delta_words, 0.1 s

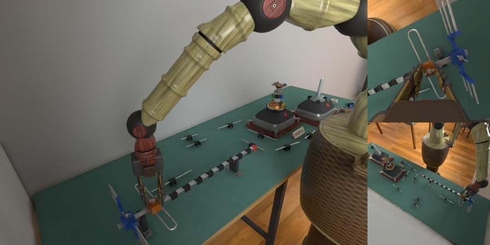R -132 558 533, 0 100 0, -96 0 -27, 39. Base. Camera 1432, -2 47 88, 100 5 0

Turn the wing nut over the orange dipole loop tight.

R right 0 ccw 27 B500500500
